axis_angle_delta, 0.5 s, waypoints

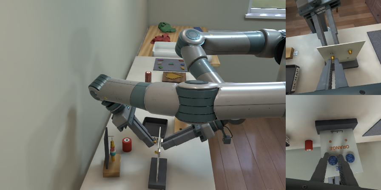R 557 181 126, 87 13 -48, 0 97 25, 28. L 614 181 128, -62 0 -79, 0 100 0, 8. Base. Camera 557 960 722, 9 -88 -46, -99 -11 1

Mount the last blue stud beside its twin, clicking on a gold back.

right position: 0.0 0.0 0.0; gripper: 0.0
left position: -0.1 -0.2 0.0; gripper: 0.0
base: 0.0 0.0 0.0
